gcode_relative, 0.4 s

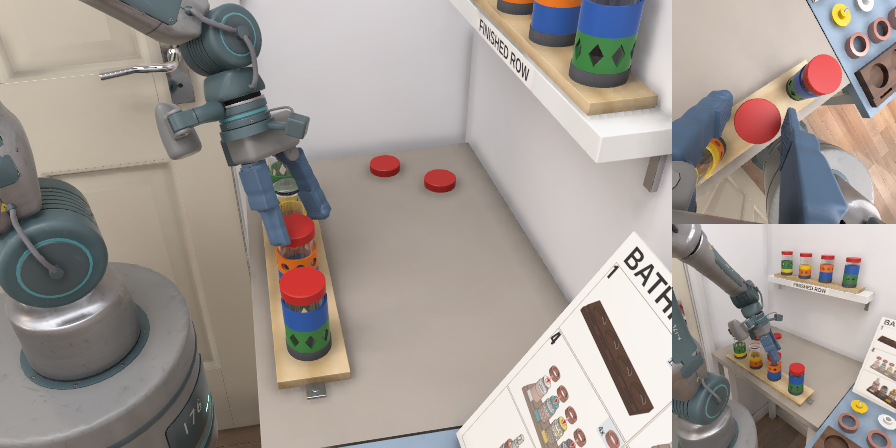R 306 78 129, 28 -32 -91, -54 -83 13, 61. Camera 509 -570 639, -16 79 -59, 99 16 -5

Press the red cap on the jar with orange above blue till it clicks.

G91 G1 X2.2 Y6.2 Z24.1 A4.2 B4.1 C0.7 S61.5
